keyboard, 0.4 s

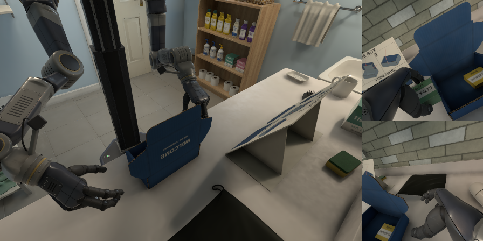R -171 428 254, 57 67 47, 63 0 -77, 75, tips 15 2 125, 24 92 126, 6 92 125, -10 40 66, -22 39 60. L 53 450 527, -5 96 -26, -63 18 76, 50, tips 15 -9 124, 24 -75 125, 6 -74 125, -10 -42 56, -22 -42 51. Base. Camera 559, 2 66 76, 100 -2 0

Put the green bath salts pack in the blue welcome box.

L> a64 f2 s64 x15
